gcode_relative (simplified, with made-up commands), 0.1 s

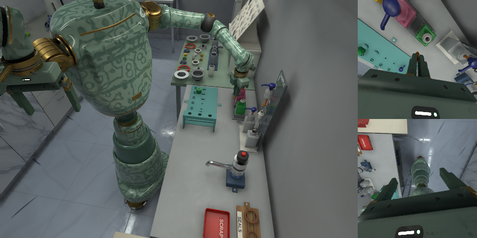R 279 -361 522, 0 0 -100, -72 -69 -1, 110. L 466 420 165, 0 0 -100, 84 -54 0, 6. Base. Camera 782 -453 880, -44 53 -72, 78 63 -1

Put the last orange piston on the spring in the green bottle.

T2 G91 G1 X10.4 Y8.1 Z1.5 A0.0 B0.0 C0.0 S0.0
